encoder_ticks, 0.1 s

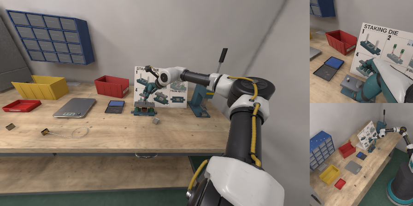R joints 1 110 85 -75 40 -132, 540 -482 142, 31 35 -88, 75 -66 0, 72, tips 15 3 124, 21 89 126, 4 91 125, -12 90 122, -28 95 107. Torso joints 239. Base. Head -48 27. Camera 119 -74 456, 54 -66 -53, -73 -67 9
2058,3296,3011,1198,2508,547,72,15,3,124,21,89,126,4,91,125,-12,90,122,-28,95,107,239,0,0,2048,1506,2353

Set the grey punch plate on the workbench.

2031,3264,3027,1143,2476,577,54,16,15,124,21,84,126,4,87,125,-12,86,122,-28,90,109,239,0,0,2048,1508,2354
